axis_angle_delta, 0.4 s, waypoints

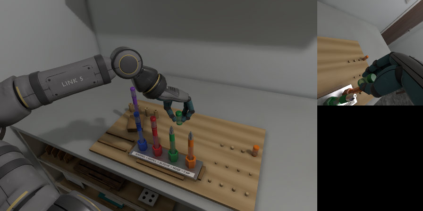R 415 -40 994, 2 -3 -100, 51 -86 4, 10, tips 13 28 104, 20 49 105, 5 50 104. Base. Camera 23 -215 1354, 69 42 -59, 46 -89 -9

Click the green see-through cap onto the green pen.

position: -1.6 2.0 0.4; rotation: -0.32 0.81 -0.50 0.8; gripper: 0.0; thumb: 0.2 1.4 -0.5; index: -0.2 -0.8 -0.3; middle: -0.1 -0.6 -0.3
base: 0.0 0.0 0.0
